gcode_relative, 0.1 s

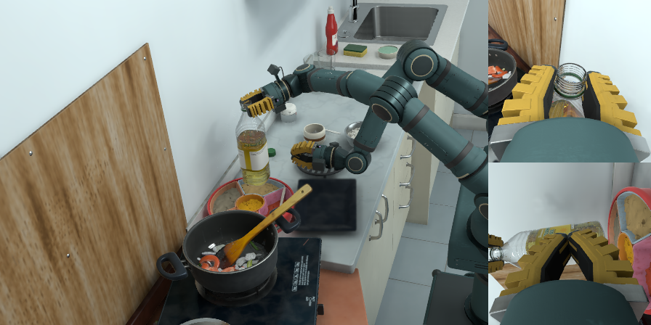R 664 23 179, 100 2 0, 0 -1 -100, 0. L 768 99 373, 70 69 -19, 70 -71 0, 29. Camera 85 1519 1212, 38 -75 -55, -92 -38 -12

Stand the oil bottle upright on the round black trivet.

T1 G91 G1 X-4.5 Y-23.1 Z-0.2 A-0.4 B-0.2 C0.5 S0.8
T2 G91 G1 X-4.0 Y-9.4 Z-0.3 A0.0 B0.0 C-1.8 S19.6
